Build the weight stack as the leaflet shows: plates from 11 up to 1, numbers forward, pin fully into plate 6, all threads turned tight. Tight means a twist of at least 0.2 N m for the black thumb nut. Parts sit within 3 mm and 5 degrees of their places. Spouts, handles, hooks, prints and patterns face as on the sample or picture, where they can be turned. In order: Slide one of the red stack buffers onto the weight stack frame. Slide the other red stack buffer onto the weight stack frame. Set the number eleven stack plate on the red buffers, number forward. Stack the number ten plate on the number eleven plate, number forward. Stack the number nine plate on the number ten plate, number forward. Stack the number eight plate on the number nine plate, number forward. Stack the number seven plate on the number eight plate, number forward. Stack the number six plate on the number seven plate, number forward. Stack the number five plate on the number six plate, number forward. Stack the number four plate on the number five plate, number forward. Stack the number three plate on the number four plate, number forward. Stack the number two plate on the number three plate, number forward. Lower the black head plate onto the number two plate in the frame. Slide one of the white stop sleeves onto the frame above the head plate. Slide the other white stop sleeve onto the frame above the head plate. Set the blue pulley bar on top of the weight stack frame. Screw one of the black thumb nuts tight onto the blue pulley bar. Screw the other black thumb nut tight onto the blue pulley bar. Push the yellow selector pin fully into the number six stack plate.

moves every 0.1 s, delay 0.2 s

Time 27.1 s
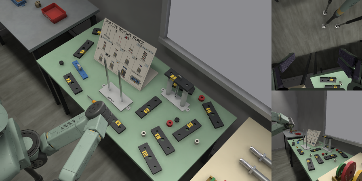C555 R430791309500600500454500589120e453751394

hold
R500497500
R500490500e500491500
R500482500e500482500
R500477500e500477500
R500476500e500477500
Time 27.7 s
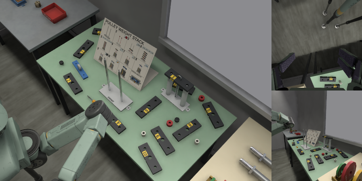C555 R430787309500600500454500589120e453748394

R500481500e500479500
R500489500e501486500
hold
R500500500
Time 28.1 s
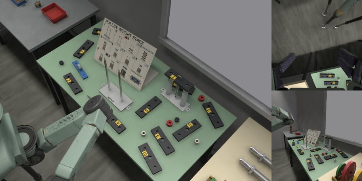C555 R430779309500600500454500589120e453739394

hold
hold
R501498501500499500460
R504494505500496500460
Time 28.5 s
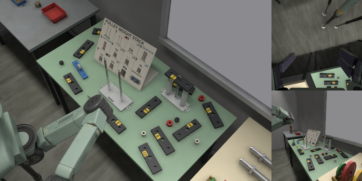C555 R430779309500600500454500589120e453739394

R509490511499492501460
R518495523498483503460
R528503535497474504460
R536513544496467504460
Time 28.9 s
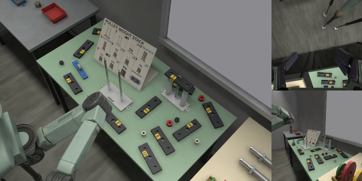C555 R434776314498600499443500582102e451740401

R538518547496465503463
R539522549496463503500
R539523548495462503500
R539523546494462501500
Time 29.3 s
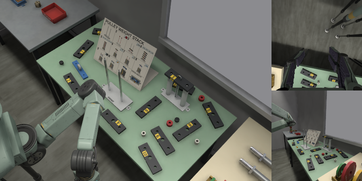C555 R449783334495599490410500544065e440749425

R540522546494461500500
R540522547494459499500
R541523547493458499500
R541523547493458497500
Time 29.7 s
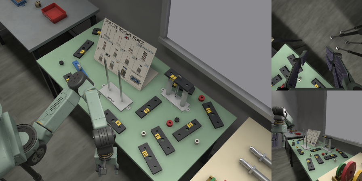C555 R466793353502598480401500488056e423758442

R541524547493457496500
R541523546494457495500
R541522545495457494500
R542522546496457492500
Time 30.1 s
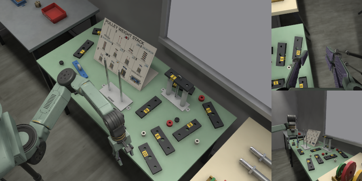C555 R483803373520595476426499433056e409764450

R542522547497459491500e488508505
R542522548498460491500e496509502
R542522547499462490500
R542522547500463490500
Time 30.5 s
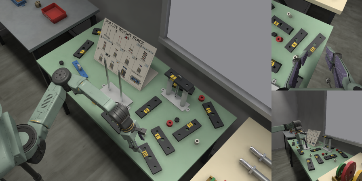C555 R500812392540591490476500403056e403768453

R543521548501465490500
R543521548502467490500
R542521547504469490500
R541522545505470490500
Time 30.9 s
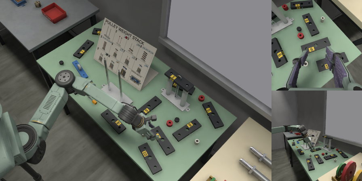C555 R519823416552584517532499405056e408771451

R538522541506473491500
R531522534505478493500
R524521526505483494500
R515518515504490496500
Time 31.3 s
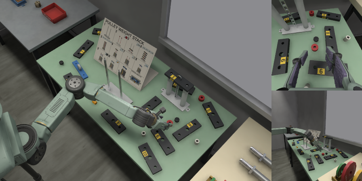C555 R532831431550577539561500421056e420778446

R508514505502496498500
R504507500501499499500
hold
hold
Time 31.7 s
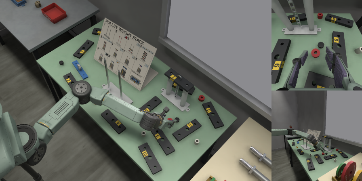C555 R536837436549574546569500428056e424782443

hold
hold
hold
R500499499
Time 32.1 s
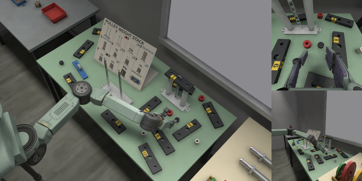C555 R536837435549574546569500427056e424782443

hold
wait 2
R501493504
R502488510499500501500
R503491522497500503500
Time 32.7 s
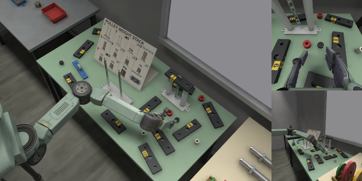C555 R536836435549574546569500427056e424781443

R504499531496500504500
R504501535499500501500
R503502532502500498500
R502506520503500497500
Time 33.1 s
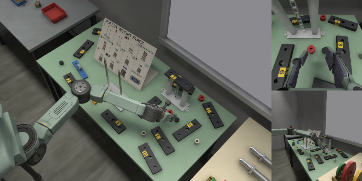C555 R538834447546577544569500428056e423780444

R501509509502500498500
R501507503
hold
hold
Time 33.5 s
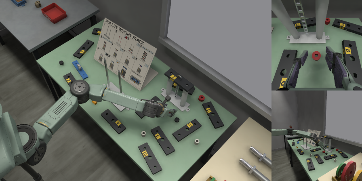C555 R539837453548575546569500427056e421782445

hold
R501510502500500499500
R502520503
R503525503
R503521502
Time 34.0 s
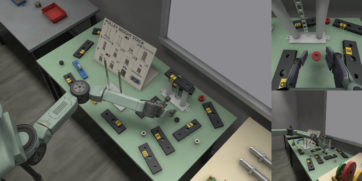C555 R539840453549574546569500428056e421784445

R502513502
R501506501
R500502500
hold
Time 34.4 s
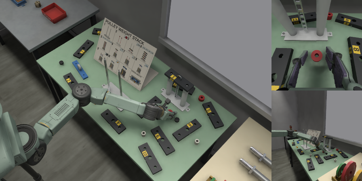C555 R540847454549574546569500428056e422788444

R500500500500500500460
R500500500500500500460
R500500500500500500460
R500500500500500500460
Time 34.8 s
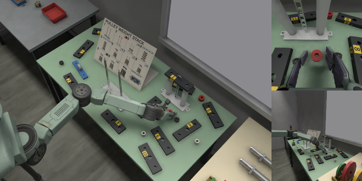C555 R540847454549574546569500427052e422788444

R500500500500500500460
R500500500500500500466
hold
hold
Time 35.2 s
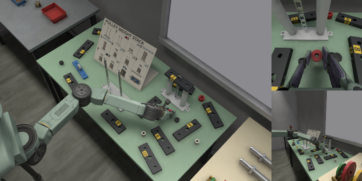C555 R540847454549574546569500427034e422788444

hold
hold
hold
hold
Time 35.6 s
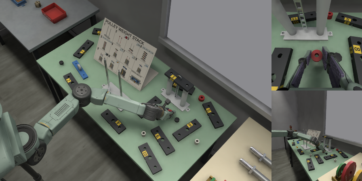C555 R540847454549574546569500427033e422788444

hold
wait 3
R500489500
R499477500
R494465500
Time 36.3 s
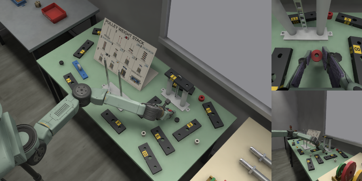C555 R540846454549574546569500427033e422787444

R487457500
R475451502500500501500
R465449501499500501500
R458449501e464470515
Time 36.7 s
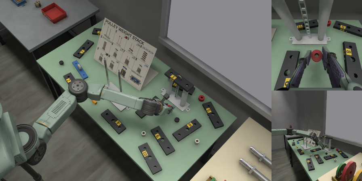C555 R534829454549574546569500427033e417778448

R455451502e460468513
R453451502e457470511
R454453503500500500500
R453452503501500500500
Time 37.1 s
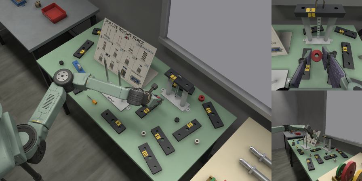C555 R516808455549575545569499427033e400766454

R452453504501500499500
R451454505501499499500
R452456508501499499500
R450456511
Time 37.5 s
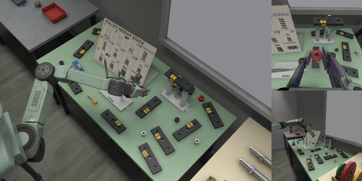C555 R496788456550573547569499427033e380757455

R449456515
R451459518499500501500
R455464520
R461475519499500502500
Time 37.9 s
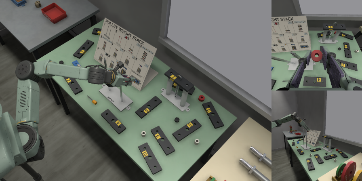C555 R475770461550572547569499427033e360752453

R468486516
R480498510
R489506505
R496507502
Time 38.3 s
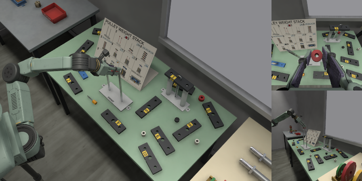C555 R462763468549574546569500427033e349753450

R499503501499500500500
hold
hold
hold
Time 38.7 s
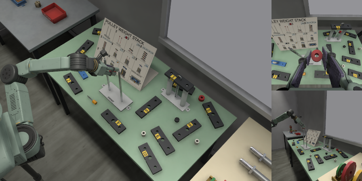C555 R461765468549574546569499427033e348754450

R507501507
R514501513
R518503515
R516505514
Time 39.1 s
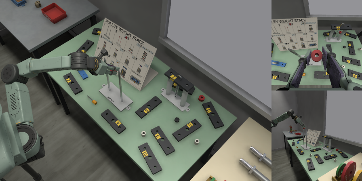C555 R464766471549574545569499427033e350754451

R509509509
R503513504
R500515499
R500515499
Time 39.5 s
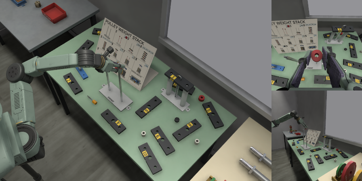C555 R468769475549574546569499427033e354756452

R500519500
R500524500
R500533501
R500543500
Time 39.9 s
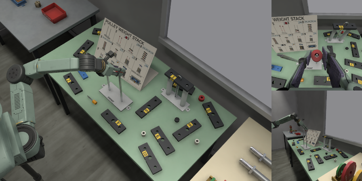C555 R468777475549574546569499427033e352760453

R500548500
R500550500
R500549500
R499549500
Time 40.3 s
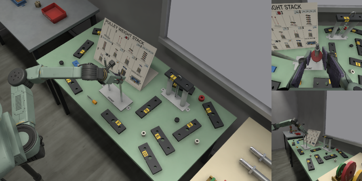C555 R468796475549574546569499427033e350770453

R500551500
R500550500
R500550500
R500548500
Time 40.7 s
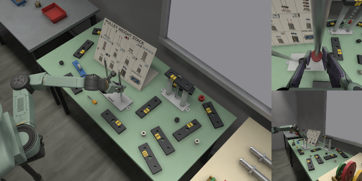C555 R468817475549574546569499427033e349781453

R499547500
R500542500
R500532500
R500524500
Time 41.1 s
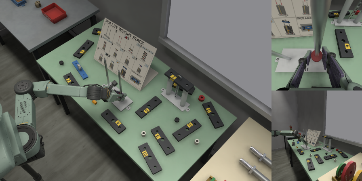C555 R468836475549574546569499427033e348793452

R499515500
R499509500
R500504501
hold
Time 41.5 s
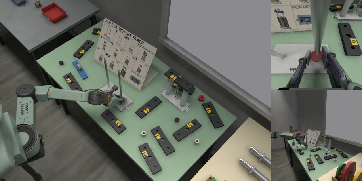C555 R468844475549574546569499427033e348797451

R500501500
hold
R500501500500499500516
hold
R500501500500500501500
hold
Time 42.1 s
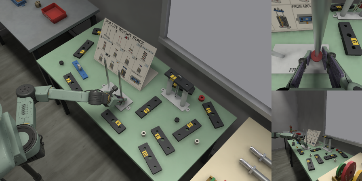C555 R468844475549574546569499428034e348798451

hold
hold
R499499499
R495492495
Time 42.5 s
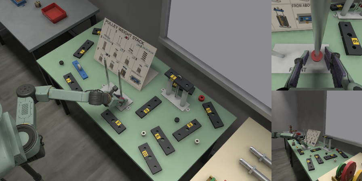C555 R468845475549574546569499428049e348797451

R489484489500500500507e490489499
R485475482499500501500e488481500
R485470475497500503500
R489464466494499506500
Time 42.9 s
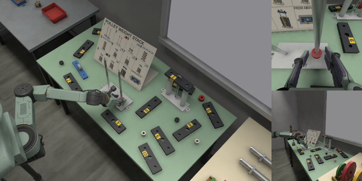C555 R464838470549575545569499427055e345793450

R494459457491498510500
R500457451488498512500
R503458449487498513500
R506459448488497512500
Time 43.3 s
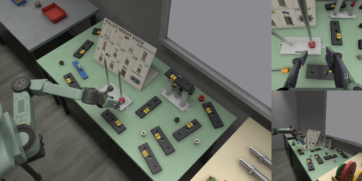C555 R461822454539584537571499429056e351780454

R509462447490497510500
R513466445493497507500
R518472445496497504500
R525482444501497500500
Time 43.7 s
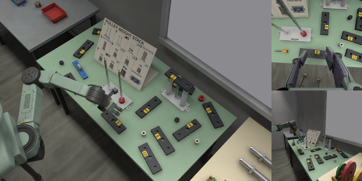C555 R465806432525593526573499432056e371766457

R530492444505496495500
R531510448509496492500
R531526454511497490500
R527540463512498490500e559502482
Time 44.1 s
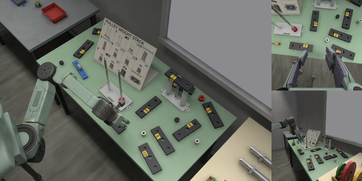C555 R476803410528590534577500436056e395756453

R522546472511498490500
R516542479509498492500
R512536484508499493500
R508526490505499495500e524507488
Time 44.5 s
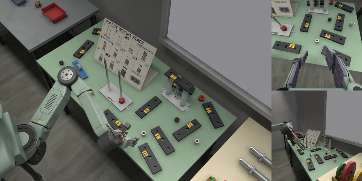C555 R486820397537579549579500439056e418758444

R505518493503500497500e516500490
Re507496494
R501502499
hold
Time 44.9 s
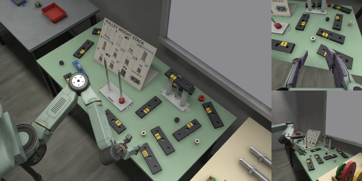C555 R488828394541574554580500440056e426759440

hold
hold
B502497503
B505493509
B508488517
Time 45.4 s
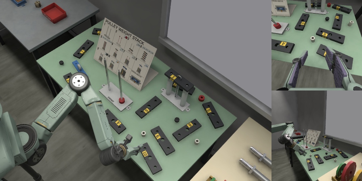C555 R488828394541574553580499440056e426759440

R500501500 B512483524
B516478530
B519473535
B522469540
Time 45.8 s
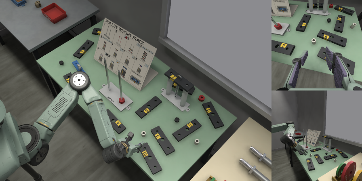C555 R491828399538574555583499444056e427759443

B524466546
B527464550
B529461554
B531459557
